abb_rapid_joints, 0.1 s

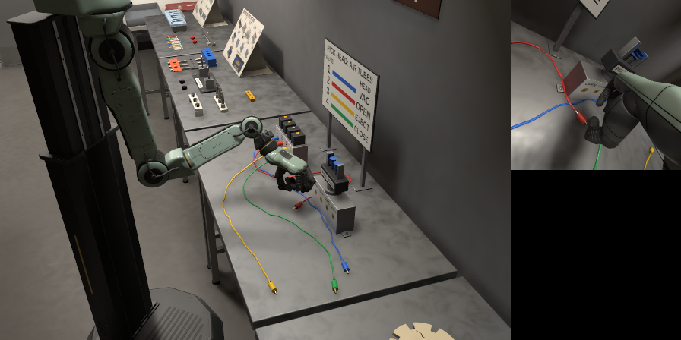R joints -36 2 111 -33 -79 34, 542 210 940, 15 -13 -98, 99 -5 16, 15, tips 22 33 129, 23 81 131, 8 52 90, -14 48 80. Torso joints 745. Base. Camera 956 -1050 1862, -34 77 -53, 92 38 -4
MoveAbsJ [-36.5,1.7,110.8,-32.5,-78.8,34.0], vmax, fine, tool0;
g_MoveTo 14.8;
Set_thumb [22.4,32.6,128.8];
Set_index [22.9,80.8,130.6];
Set_middle [8.3,52.1,89.5];
Set_ring [-13.6,48.1,80.0];
Set_torso [744.5];
Set_base [0.0,0.0,0.0];

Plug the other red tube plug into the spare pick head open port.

MoveAbsJ [-37.2,5.2,106.8,-34.0,-84.5,42.1], vmax, fine, tool0;
g_MoveTo 15.1;
Set_thumb [22.1,32.1,129.4];
Set_index [23.1,80.2,130.6];
Set_middle [8.2,52.1,89.6];
Set_ring [-13.6,48.1,80.1];
Set_base [0.2,0.0,0.0];
